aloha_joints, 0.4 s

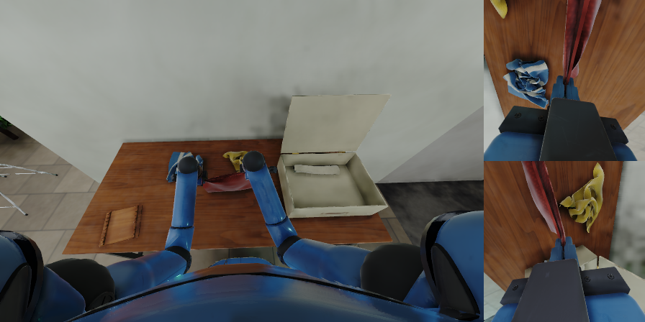R joints -25 11 116 -10 -104 -70, 519 -56 226, 40 0 -91, 91 0 40, 7. L joints -5 7 109 -1 -100 -86, 522 183 155, 27 -1 -96, -96 0 -27, 8. Torso joints 756. Base. Camera 104 -3 873, 60 -3 -80, -4 -100 0
[-0.081, 0.123, 1.901, -0.014, -1.753, -1.497, 0.08, -0.429, 0.194, 2.016, -0.176, -1.824, -1.218, 0.07, 0.756, 0.000, 0.000, 0.000]

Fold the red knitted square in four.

[-0.088, 0.043, 1.887, -0.017, -1.744, -1.492, 0.06, -0.453, 0.105, 2.022, -0.153, -1.820, -1.181, 0.08, 0.756, 0.000, 0.000, 0.000]
